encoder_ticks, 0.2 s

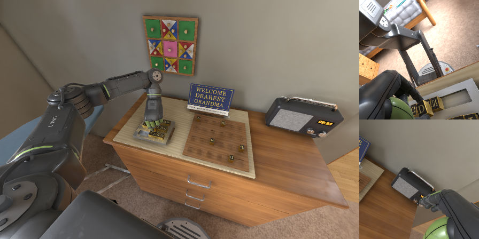R joints 116 67 -75 110 -92 96 -137, 436 -306 352, 0 0 -100, 100 0 0, 96, tips 15 -12 123, 21 106 124, 4 106 125, -13 107 122, -28 104 102. L joints 81 52 -84 80 114 -110 -126, 420 308 82, 1 -2 -100, 93 37 1, 11, tips 15 -28 124, 16 -63 126, 7 -46 63, -10 -43 56, -22 -41 51. Torso joints 408. Base. Head 24 45. Camera 97 32 534, 65 28 -71, 40 -92 0
3372,2811,1189,3302,999,3139,484,96,15,-12,123,21,106,124,4,106,125,-13,107,122,-28,104,102,2971,2636,1093,2958,3350,793,616,11,15,-28,124,16,-63,126,7,-46,63,-10,-43,56,-22,-41,51,408,0,0,2048,2315,2559

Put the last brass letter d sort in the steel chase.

3373,2810,1190,3300,999,3140,484,96,15,-12,123,21,106,124,4,106,125,-13,107,122,-28,104,102,3024,2656,1003,2983,3334,776,494,0,17,-44,119,18,-46,120,7,-45,63,-10,-43,56,-21,-41,52,407,0,0,2048,2315,2559
